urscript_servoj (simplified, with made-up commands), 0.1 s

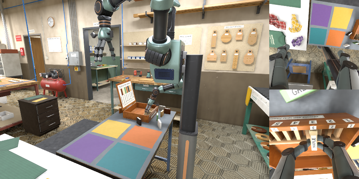R joints -39 35 113 23 -51 -71, 295 -364 875, 34 1 -94, 5 100 2, 11, tips 0 -15 145, 12 13 147, -12 13 147. L joints 19 145 127 -33 78 -70, 315 327 1432, 0 0 -100, 0 -100 0, 126, tips 0 75 145, 12 -74 147, -12 -74 147. Torso joints 898. Base. Camera -113 1004 1458, 36 -90 -24, -93 -37 0
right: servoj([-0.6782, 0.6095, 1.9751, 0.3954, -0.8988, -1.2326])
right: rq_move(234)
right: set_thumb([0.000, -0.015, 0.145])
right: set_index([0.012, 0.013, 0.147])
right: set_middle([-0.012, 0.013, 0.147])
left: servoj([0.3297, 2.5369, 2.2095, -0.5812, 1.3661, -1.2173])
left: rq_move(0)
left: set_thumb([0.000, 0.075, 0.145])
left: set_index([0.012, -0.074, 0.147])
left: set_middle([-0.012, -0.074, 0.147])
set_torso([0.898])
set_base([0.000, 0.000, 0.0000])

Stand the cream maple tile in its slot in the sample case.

right: servoj([-0.6653, 0.5759, 1.9404, 0.3889, -0.8886, -1.2674])
right: rq_move(255)
right: set_thumb([0.000, 0.001, 0.139])
right: set_index([0.012, 0.000, 0.141])
right: set_middle([-0.012, 0.001, 0.142])
left: servoj([0.3323, 2.5356, 2.2106, -0.5817, 1.3677, -1.2162])
set_base([0.000, 0.000, 0.0001])
